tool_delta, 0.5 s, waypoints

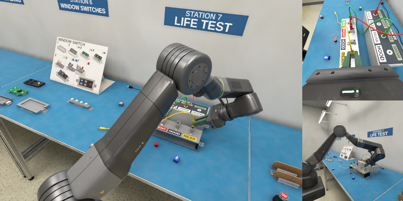R 222 531 602, -68 67 31, 41 0 91, 11. Base. Camera 1498, 2 57 82, 100 -4 0

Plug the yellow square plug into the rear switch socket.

R491500508500500500489 B500500500
